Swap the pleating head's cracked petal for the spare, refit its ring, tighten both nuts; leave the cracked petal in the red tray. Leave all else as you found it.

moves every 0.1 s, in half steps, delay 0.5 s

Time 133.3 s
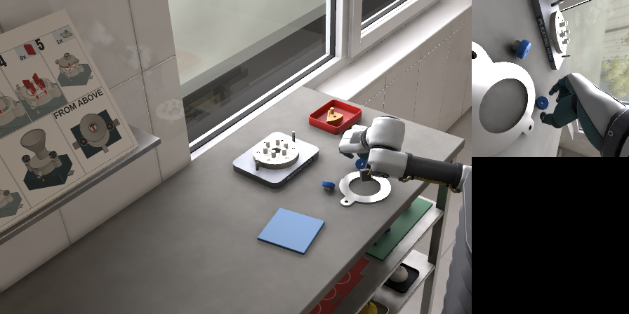C536 R570734569535580548419500559028t515517624i515577626m506543575r490540566l478539560e645708504

hold
Rt500505500i500494500
Rt500504500i500494500
Rt500503500i500494500
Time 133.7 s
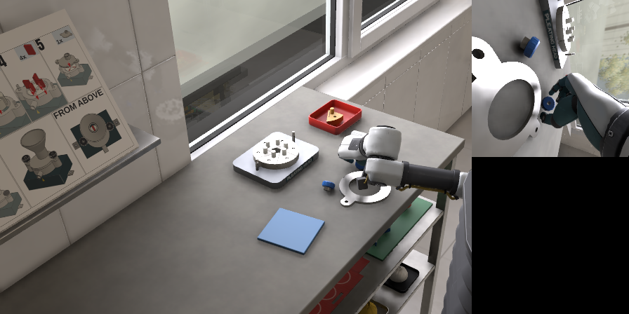C536 R570737569537579549420500560028t515517624i515577626m506543575r490540566l478539560e644708502

Rt500503500i500494500
Rt500504500
Rt500505499i501494498m500500499r500500499l501500499
Rt501511497i502488496m500500497r500500497l501500497
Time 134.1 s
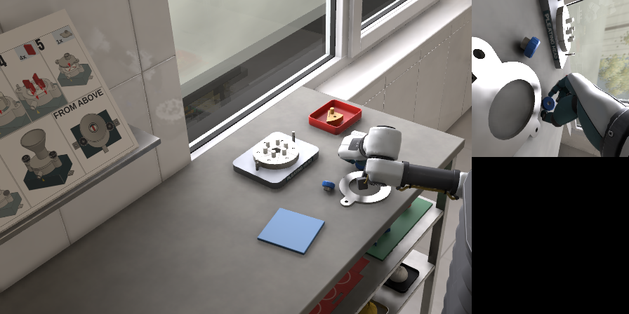C536 R570737569537579549420500560021t515522624i515571626m506543575r490540566l478539560e644708502

Rt501517495i502483494
Ri502484495m500500497r500500497l501500497
Rm500500497r500500497l501500497
Ri503484495m500500497
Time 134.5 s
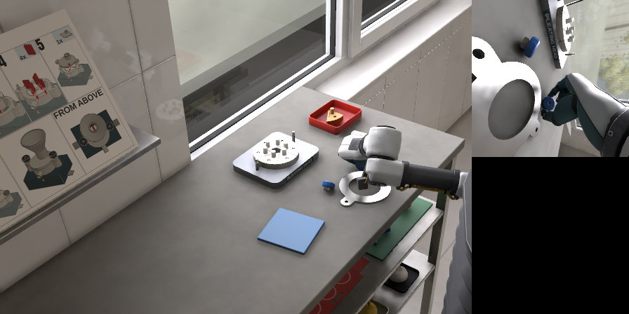C536 R570737569537579549420500560016t515524624i515566626m506543575r490540566l478539560e644708502

Rm500500497r500500497l500500498
Rm500500497l500500498
Rt501516496m500500497r500501497l500501498
R498492499
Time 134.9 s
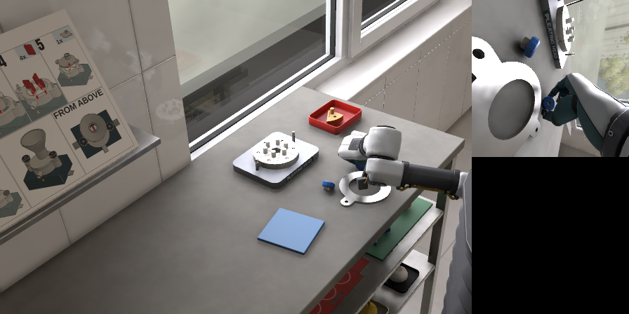C536 R570737569537579549420500560014t515525624i515565625m506544572r490540563l479539557e644708502

R498482499m500500497r500501498l500501498
R500476504497502505500
R502482508486504513500
R505488515476504521500m500501498r500501499l500501499
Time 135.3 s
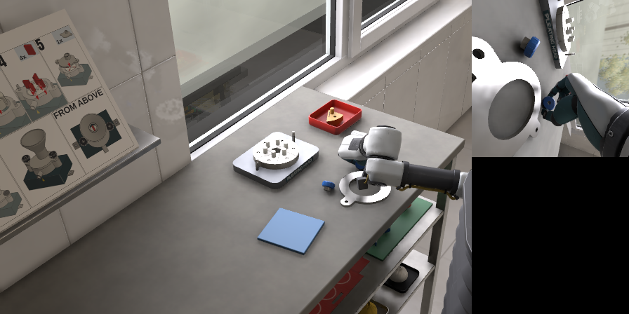C536 R570737569537579549420500560014t515525624i516565625m507544568r490540560l479539554e644708502

R507492520472504525500
R507492520472506525500
R505494519472506525500r499501499
R506494517471506527500
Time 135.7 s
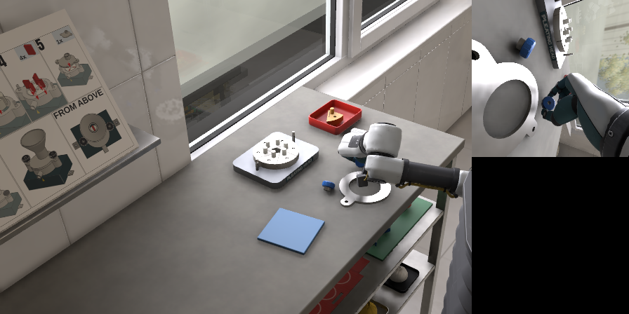C536 R570735570536580548420500560014t515525624i516565625m507544564r490541557l478540552e644708503

R505494519471504527500
R507494520469504526500
R507496520470504524500
R508496518470506524500
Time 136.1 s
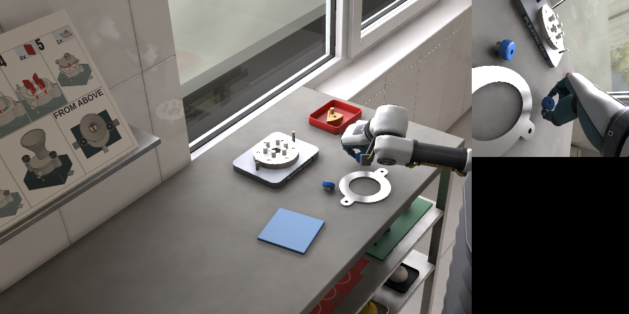C536 R571734573524591532422498563015t515525624i516565625m507545562r490542557l478541551e652703517

R506498517471506527500
R505498519471506527500
R503500518471506527500
R504500514476504521500
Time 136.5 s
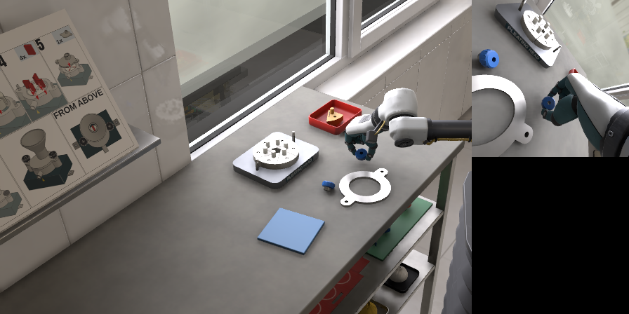C536 R571734576508599512425498566015t515525624i516565625m507545562r490542556l478541551e664690536

R500506507487502511500
R499508502
R497510498
R499508497
